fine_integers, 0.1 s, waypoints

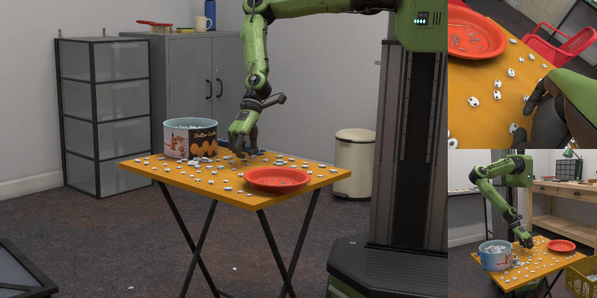R 337 -465 21, 2 7 -100, 95 -31 0, 11, tips 18 28 106, 17 65 108, 7 44 74, -10 40 66. Base. Camera 1883 -44 444, -93 -29 -24, -30 95 1
33718,-46513,2061,-25010,-18207,-969,1106,1766,2849,10624,1736,6538,10818,657,4371,7406,-989,4022,6583,0,0,0

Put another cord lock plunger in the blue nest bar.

33639,-46550,46,-25007,-18314,-976,1085,1763,2866,10628,1714,6540,10810,656,4381,7342,-991,4047,6482,1,0,4
